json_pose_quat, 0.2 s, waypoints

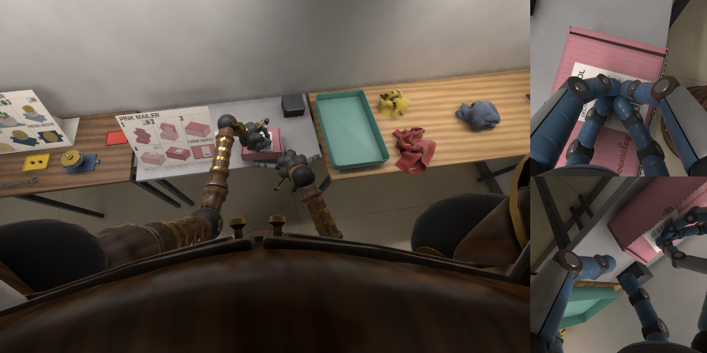R 517 -131 159, 63 7 -78, 77 7 63, 16, tips 0 -18 178, 146 0 158, 0 17 179, -146 0 157. L 652 -43 100, 15 -57 -81, -55 -73 41, 7, tips 0 15 179, 13 5 178, 8 -12 176, -6 -4 174. Base. Camera 90 -5 1043, 37 -2 -93, -6 -100 0
{"right": {"position": [0.517, -0.131, 0.159], "rotation": [0.221, 0.636, 0.696, 0.250], "gripper": 0.016, "thumb": [0.000, -0.018, 0.178], "index": [0.146, 0.000, 0.158], "middle": [0.000, 0.017, 0.179], "ring": [-0.146, 0.000, 0.157]}, "left": {"position": [0.652, -0.043, 0.100], "rotation": [0.268, 0.917, -0.253, 0.155], "gripper": 0.007, "thumb": [0.000, 0.015, 0.179], "index": [0.013, 0.005, 0.178], "middle": [0.008, -0.012, 0.176], "ring": [-0.006, -0.004, 0.174]}, "base": [0.000, 0.000, 0.000]}

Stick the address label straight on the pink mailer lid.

{"right": {"position": [0.506, -0.171, 0.169], "rotation": [0.236, 0.616, 0.699, 0.275]}, "left": {"position": [0.633, -0.043, 0.096], "rotation": [0.270, 0.917, -0.253, 0.152], "gripper": 0.005, "thumb": [0.000, 0.013, 0.178], "index": [0.011, 0.005, 0.177], "middle": [0.005, -0.011, 0.176], "ring": [-0.010, -0.006, 0.176]}}
